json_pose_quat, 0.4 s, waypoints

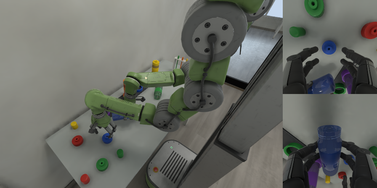R 396 170 832, 10 14 -99, -79 61 1, 49, tips 18 -32 146, 18 33 146, -18 33 146, -18 -33 146. L 400 339 836, -1 0 -100, 93 36 -1, 61, tips 18 39 147, 18 -39 146, -18 -39 146, -18 39 147. Base. Camera -4 535 1507, 45 -57 -69, -77 -64 2
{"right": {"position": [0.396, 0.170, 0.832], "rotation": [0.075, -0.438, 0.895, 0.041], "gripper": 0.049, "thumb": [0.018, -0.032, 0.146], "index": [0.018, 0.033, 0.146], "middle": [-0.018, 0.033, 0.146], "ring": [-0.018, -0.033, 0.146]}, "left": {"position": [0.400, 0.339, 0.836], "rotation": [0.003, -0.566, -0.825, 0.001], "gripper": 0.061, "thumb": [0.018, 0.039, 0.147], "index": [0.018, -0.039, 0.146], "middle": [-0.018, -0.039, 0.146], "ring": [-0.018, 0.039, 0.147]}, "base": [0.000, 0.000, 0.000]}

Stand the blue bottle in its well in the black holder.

{"right": {"position": [0.402, 0.170, 0.832], "rotation": [0.076, -0.438, 0.895, 0.039], "gripper": 0.034, "thumb": [0.018, -0.006, 0.137], "index": [0.018, -0.007, 0.130], "middle": [-0.018, -0.006, 0.130], "ring": [-0.018, 0.007, 0.131]}, "left": {"position": [0.397, 0.337, 0.769], "rotation": [0.000, -0.554, -0.833, -0.002], "gripper": 0.062}}
